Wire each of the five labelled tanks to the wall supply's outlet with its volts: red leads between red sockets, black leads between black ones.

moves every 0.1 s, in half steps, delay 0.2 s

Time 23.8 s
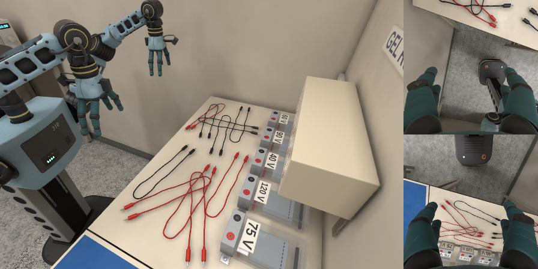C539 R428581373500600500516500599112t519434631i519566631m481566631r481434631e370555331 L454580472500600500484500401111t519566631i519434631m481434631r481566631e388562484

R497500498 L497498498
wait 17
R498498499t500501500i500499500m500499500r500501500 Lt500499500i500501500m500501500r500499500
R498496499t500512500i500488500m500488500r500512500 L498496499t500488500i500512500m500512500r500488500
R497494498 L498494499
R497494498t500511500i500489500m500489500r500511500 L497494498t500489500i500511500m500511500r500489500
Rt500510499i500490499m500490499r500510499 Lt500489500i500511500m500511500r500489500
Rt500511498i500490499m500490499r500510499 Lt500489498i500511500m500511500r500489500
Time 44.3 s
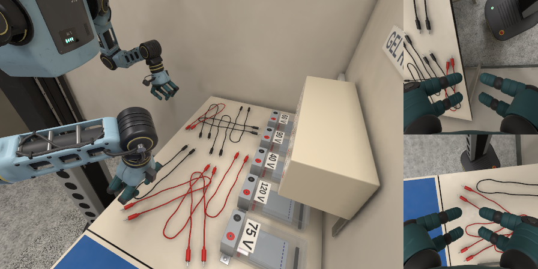C539 R458608333474595516553500585023t519480609i519520609m481520609r481480609e397552302 L462612455520597488420524555024t519520609i519480609m481480609r481521609e390579505

hold
hold
hold
hold
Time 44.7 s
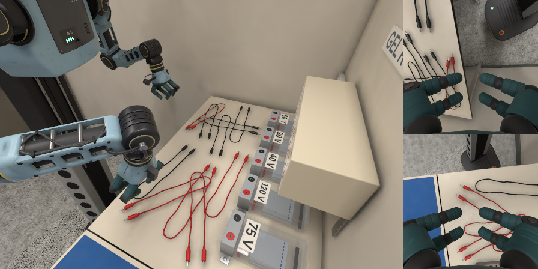C539 R457607332475595516552500585023t519480609i519520609m481520609r481480609e398552302 L461611455521597488420524554024t519520609i519480609m481480609r481521609e390579505

R499498504498500499500
hold
R496498499 L494498501
hold
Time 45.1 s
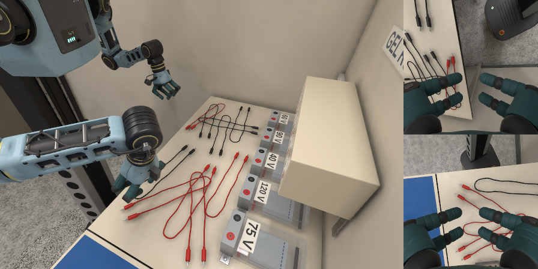C539 R458608333474595516552500585023t519480609i519520609m481520609r481480609e399552303 L462612455521597488419524554024t519520609i519480609m481480609r481521609e391579505

hold
hold
R512508484t500501500i500499500m500499500r500501500
R526520462t500505497i500492496m500492496r500508496
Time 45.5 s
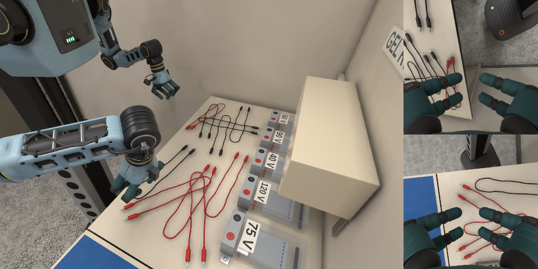C539 R458608333475596515552500585023t519480609i519520609m481520609r481480609e399552303 L462611455521597488420524554024t519520609i519480609m481480609r481521609e391579505

R543536435t500504500i500496500m500496500r500504500
R551552423t500506496i500491495m500491495r500509495
R548574431t500501502i500500502m500500502r500500502
R535590449t500504498i500493497m500493497r500507497
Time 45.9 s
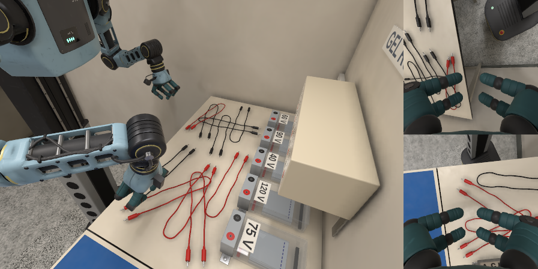C539 R462611327475595516552500585015t519483608i519515607m481515607r481485607e401553304 L461611455521597488420524554024t519520609i519480609m481480609r481521609e391579505

R519592471t500499502i500503503m500503503r500497503
R505580489i500503502m500503502r500497502
R498554499
hold
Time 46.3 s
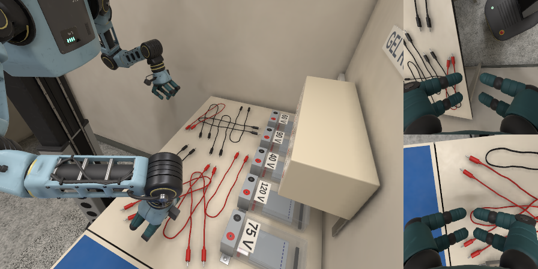C539 R469625317474595517553500585008t519487607i519511607m481511607r481489607e408557309 L462611455521597488420524554024t519520609i519480609m481480609r481521609e391579505

hold
hold
hold
R496532505
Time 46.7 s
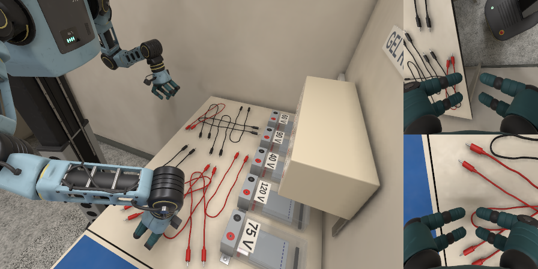C539 R469631317475595516552500585014t519485609i519515609m481515609r481485609e409559311 L462611455521597488420524554024t519520609i519480609m481480609r481521609e391579505

R495562506
R495568506
R496548505
R498526503
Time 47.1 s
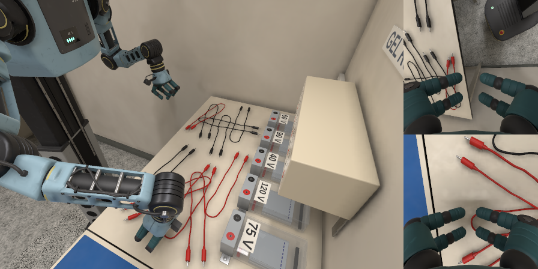C539 R469638317474595516552500585014t519485609i519515609m481515609r481485609e410560312 L462611455521597488420524554024t519520609i519480609m481480609r481521609e391579505

R497514500
R499506502
hold
R499500502
